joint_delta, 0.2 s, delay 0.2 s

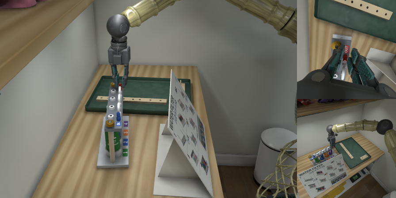R joints 119 20 48 74 -53 -71 135, 903 -120 1005, 0 0 -100, -99 14 0, 21. Torso joints 597. Base. Camera 815 1047 1557, -2 -88 -48, -100 2 0

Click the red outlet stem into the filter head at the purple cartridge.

R527503502507514480500501 B500500500
